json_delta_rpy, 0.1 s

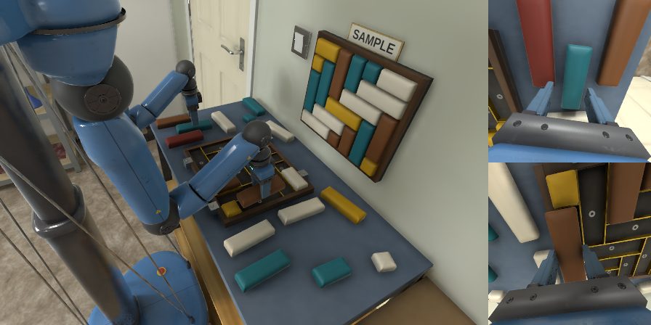R 446 -167 95, 15 2 -99, -2 100 1, 48. L 396 341 70, 7 3 -100, 14 99 4, 61. Base. Camera 99 -677 741, 36 66 -66, 89 -45 4

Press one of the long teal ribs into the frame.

{"right": {"position": {"x": 1.9, "y": 3.0, "z": -0.3}, "grip": 0.40}, "left": {"position": {"x": 1.2, "y": 3.1, "z": -0.4}, "rotation": {"roll": 0.2, "pitch": 0.3, "yaw": 1.2}}}
